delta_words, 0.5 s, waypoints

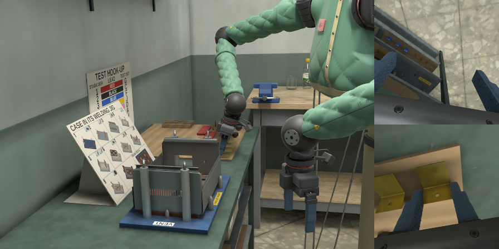R 123 548 1717, -28 96 8, -25 0 -97, 39. L 253 481 961, 0 100 0, 18 0 -98, 110. Base. Camera 583, -1 24 97, 100 4 0

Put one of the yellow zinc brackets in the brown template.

R left 1 up 22 near 3 tipaway 0 close 39 L right 0 tipaway 0 B500500500
